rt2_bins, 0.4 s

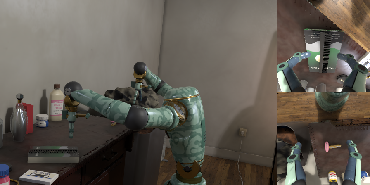R 331 -133 137, -1 0 -100, 0 100 0, 83, tips 0 -50 96, 0 49 97. L 387 433 80, 0 0 -100, -53 85 0, 45, tips 0 28 84, 0 -27 85. Camera -210 1467 457, 31 -94 -16, -94 -33 9

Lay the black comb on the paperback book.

0 128 128 128 128 128 128 0 128 128 128 128 128 128 106 109 163 128 128 128 120 128 128 128 128 128 128
